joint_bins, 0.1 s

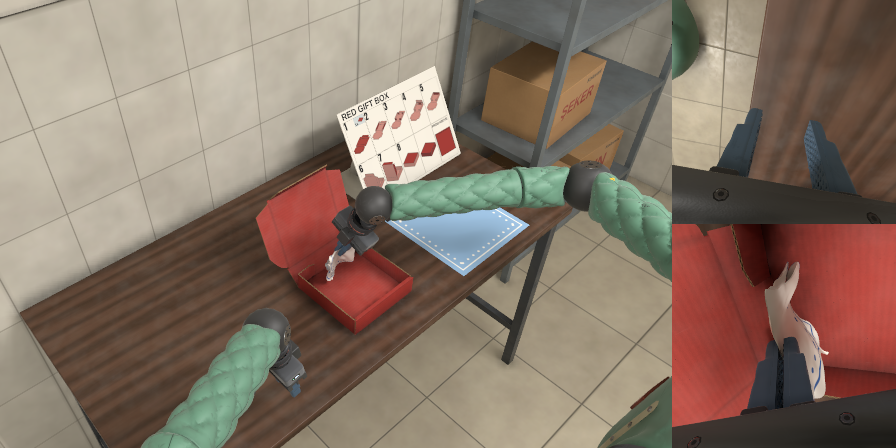R joints 71 37 -80 93 58 -70 -33, 914 -134 105, 41 10 -91, -91 1 -41, 2. L joints 100 51 -118 112 93 -60 -34, 711 225 111, 1 -17 -98, 100 -3 1, 38. Torso joints 708. Base. Camera 128 654 1214, 53 -52 -68, -70 -71 0

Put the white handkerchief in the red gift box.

126 129 127 131 121 131 131 7 128 128 128 128 128 128 128 89 128 128 128 128
